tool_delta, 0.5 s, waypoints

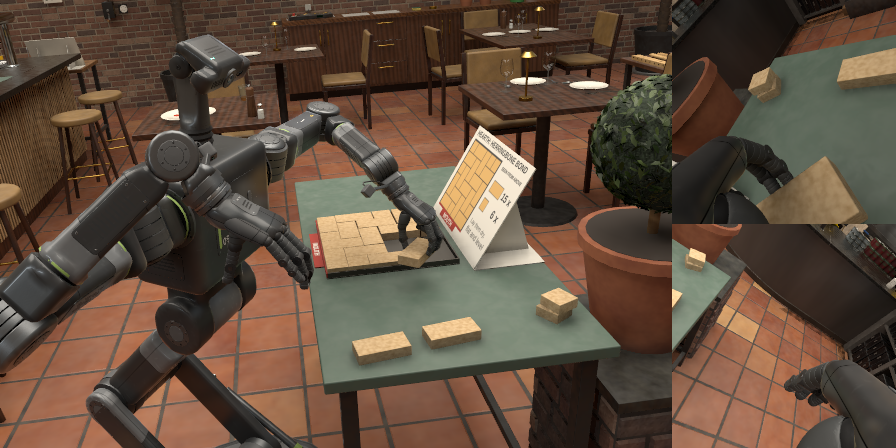R -134 434 805, 0 100 0, 100 0 -7, 96, tips 15 -12 123, 21 106 124, 4 106 125, -13 107 122, -28 104 102. L 158 685 1371, 1 100 -1, -85 1 52, 51, tips 15 -13 125, 24 -79 125, 6 -79 125, -10 -42 56, -22 -42 51. Base. Camera 783, -3 41 91, 100 7 0

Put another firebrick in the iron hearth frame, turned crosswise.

R500499500 L373606520500500434485t503469493i498517497m499515496r500500501l501500500 B500500500
